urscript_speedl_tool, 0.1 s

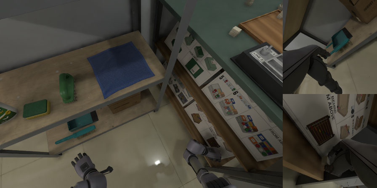R 499 980 -4, 38 75 -54, 92 -31 22, 6, tips 15 32 124, 22 61 125, 5 44 66, -12 41 59, -27 38 53. L -302 821 -32, -32 94 -11, 62 12 -78, 96, tips 15 12 123, 26 -105 124, 5 -106 125, -16 -106 122, -40 -102 103. Base. Head -17 64. Camera 1125, 0 90 45, 100 0 0

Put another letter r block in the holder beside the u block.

speedl(in_tool([-0.002, -0.003, -0.006, 0.00, 0.00, 0.00]), a=5) # right
rq_move(255) # right
set_thumb([0.000, 0.000, 0.000]) # right
set_index([0.000, 0.000, 0.000]) # right
set_middle([0.000, 0.000, 0.000]) # right
set_ring([0.000, 0.000, 0.000]) # right
set_little([0.000, 0.000, 0.000]) # right
speedl(in_tool([0.000, 0.000, 0.000, 0.00, 0.00, 0.00]), a=5) # left
rq_move(0) # left
set_thumb([0.000, 0.000, 0.000]) # left
set_index([0.000, 0.000, 0.000]) # left
set_middle([0.000, 0.000, 0.000]) # left
set_ring([0.000, 0.000, 0.000]) # left
set_little([0.000, 0.000, 0.000]) # left
set_base([0.000, 0.000, 0.00])
set_head([0.00, 0.00])
